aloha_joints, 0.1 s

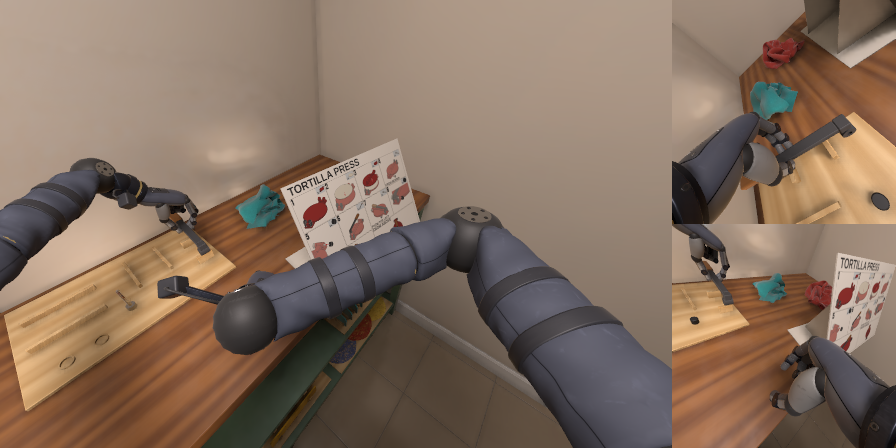R joints 85 -3 -95 112 43 -95 130, 400 162 117, 6 34 -94, 99 -16 0, 22, tips 15 21 124, 15 72 126, 6 43 74, -10 40 66, -21 39 60. L joints 78 51 -74 50 107 -65 -50, 665 422 104, 0 0 -100, -74 67 1, 13, tips 15 -32 124, 23 -60 125, 6 -60 125, -10 -42 56, -22 -42 51. Torso joints 699. Base. Head 0 40. Camera 136 1 560, 76 0 -65, 0 -100 0
[1.367, 0.895, -1.289, 0.878, 1.869, -1.137, -0.871, 0.14, 0.015, -0.032, 0.124, 0.023, -0.060, 0.125, 0.006, -0.060, 0.125, -0.010, -0.042, 0.056, -0.022, -0.042, 0.051, 1.486, -0.048, -1.652, 1.958, 0.750, -1.658, 2.272, 0.23, 0.015, 0.021, 0.124, 0.015, 0.072, 0.126, 0.006, 0.043, 0.074, -0.010, 0.040, 0.066, -0.021, 0.039, 0.060, 0.699, 0.000, 0.000, 0.000, 0.000, 0.701]

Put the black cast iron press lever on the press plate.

[1.373, 0.935, -1.269, 0.987, 1.923, -1.253, -1.005, 0.00, 0.016, -0.050, 0.118, 0.022, -0.051, 0.122, 0.006, -0.052, 0.121, -0.010, -0.042, 0.056, -0.021, -0.042, 0.051, 1.485, -0.048, -1.654, 1.959, 0.748, -1.658, 2.274, 0.22, 0.015, 0.020, 0.124, 0.015, 0.072, 0.126, 0.006, 0.043, 0.074, -0.010, 0.040, 0.065, -0.021, 0.039, 0.060, 0.700, 0.000, 0.000, 0.000, -0.002, 0.702]
